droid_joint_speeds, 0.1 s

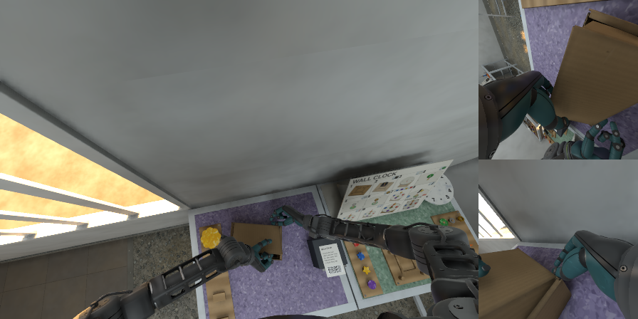R joints 13 45 -88 67 34 35 67, 256 -173 50, -15 79 -59, 98 18 -1, 0, tips 15 38 124, 16 56 125, 6 44 74, -10 40 66. L joints 8 22 -78 93 -131 45 20, 154 -121 122, 28 -81 -51, 83 -6 55, 29, tips 15 -18 124, 15 -80 125, 6 -44 66, -10 -41 61. Torso joints 611. Base. Head -11 69. Camera 215 -11 989, 36 -7 -93, -20 -98 0

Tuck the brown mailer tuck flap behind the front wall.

[0.00, 0.00, 0.00, 0.00, 0.00, 0.00, 0.00, 0.91, 0.000, 0.000, 0.000, 0.000, 0.000, 0.000, 0.000, 0.000, 0.000, 0.000, 0.000, 0.000, 0.00, 0.00, 0.00, 0.00, 0.00, 0.00, 0.00, 0.72, 0.000, 0.000, 0.000, 0.000, 0.000, 0.000, 0.000, 0.000, 0.000, 0.000, 0.000, 0.000, 0.000, 0.000, 0.000, 0.00, 0.00, 0.00]
